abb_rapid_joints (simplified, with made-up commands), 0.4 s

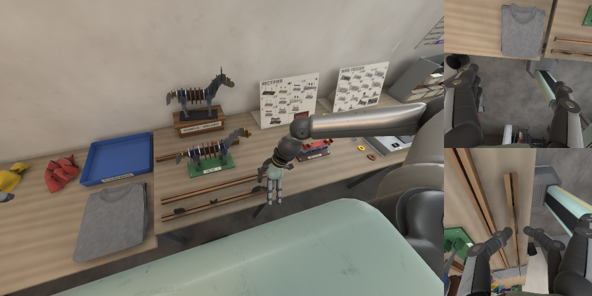R joints 94 70 -125 124 -54 0 -42, 338 -272 111, -12 28 -95, -99 -3 11, 18, tips 0 -19 145, 23 101 131, 0 17 146, -23 99 133. L joints 14 135 -4 125 -72 42 -146, 339 445 461, 0 0 -100, 0 -100 0, 126, tips 0 76 145, 23 -74 147, 0 -74 147, -23 -74 147. Torso joints 886. Base. Head -16 53. Camera 124 -21 754, 57 -17 -80, -28 -96 0
T_ROB_R: MoveAbsJ [93.7,69.6,-125.0,123.9,-54.4,-0.3,-41.7], v10, fine, tool0;
T_ROB_R: g_MoveTo 18.2;
T_ROB_R: Set_thumb [0.0,-18.7,144.6];
T_ROB_R: Set_index [23.0,100.8,130.9];
T_ROB_R: Set_middle [0.0,17.2,146.3];
T_ROB_R: Set_ring [-23.0,98.7,132.6];
T_ROB_L: MoveAbsJ [14.1,135.0,-4.2,124.6,-71.8,42.4,-145.9], v10, fine, tool0;
T_ROB_L: g_MoveTo 126.1;
T_ROB_L: Set_thumb [0.0,75.7,144.9];
T_ROB_L: Set_index [23.0,-74.1,146.5];
T_ROB_L: Set_middle [0.0,-74.1,146.5];
T_ROB_L: Set_ring [-23.0,-74.1,146.5];
Set_torso [885.8];
Set_base [0.0,0.0,0.0];
Set_head [-16.1,53.3];

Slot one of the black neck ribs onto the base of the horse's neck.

T_ROB_R: MoveAbsJ [90.3,69.1,-123.2,122.2,-53.7,-0.8,-42.7], v40, fine, tool0;
T_ROB_R: g_MoveTo 12.2;
T_ROB_R: Set_thumb [0.0,-15.2,144.6];
T_ROB_R: Set_index [23.0,102.0,129.8];
T_ROB_R: Set_middle [0.0,13.7,146.3];
T_ROB_R: Set_ring [-23.0,102.3,129.0];
T_ROB_L: MoveAbsJ [14.0,134.8,-4.3,124.8,-71.7,42.1,-145.7], v10, fine, tool0;
Set_torso [887.8];
Set_base [-0.1,0.0,0.0];
Set_head [-16.0,53.3];
